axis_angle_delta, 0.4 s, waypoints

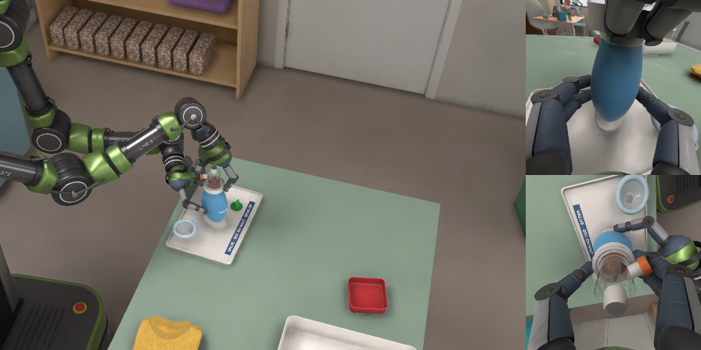R 640 132 1006, -1 0 -100, -96 27 0, 49, tips 0 -34 144, 12 33 146, -12 32 146. L 631 134 922, 85 -48 -22, -49 -87 3, 54, tips 0 36 144, 12 -35 146, -12 -35 146. Base. Camera 907 -1173 2414, -7 69 -72, 99 15 5

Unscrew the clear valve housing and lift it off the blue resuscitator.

right position: 0.2 0.0 0.1; rotation: 0.00 -0.01 1.00 29.8; gripper: 5.3; thumb: 0.0 -0.3 0.0; index: 0.0 0.2 0.0; middle: 0.0 0.2 0.0
left position: 0.0 -0.1 -0.2; rotation: -0.33 0.89 -0.31 0.4; gripper: 3.9; thumb: 0.0 -2.8 -0.8; index: 0.0 2.3 -0.5; middle: 0.0 2.6 -0.8
base: 0.0 0.0 0.0
